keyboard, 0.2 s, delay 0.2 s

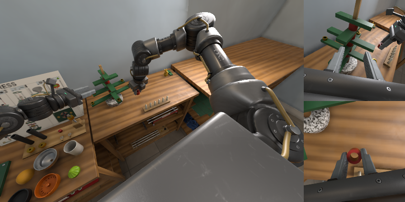R -95 477 484, -18 96 19, 72 0 69, 29. L -334 377 395, 49 31 81, 86 0 -52, 43. Camera 590, 0 76 65, 100 0 0

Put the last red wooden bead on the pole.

R> a31 r44 w3 x10
